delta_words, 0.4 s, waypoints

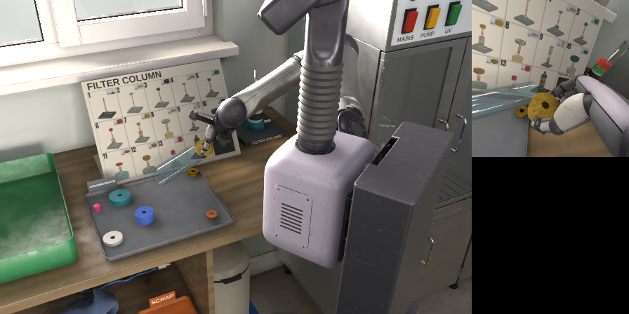R -90 693 1174, -43 90 3, 8 0 100, 27, tips 13 11 105, 12 65 105, 5 36 54, -8 34 49. Base. Camera 811, 0 53 85, 100 1 0

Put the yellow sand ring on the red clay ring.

R right 33 up 61 away 62 cw 21 close 14t500515498i502484497m500501499r500501499 B500500500
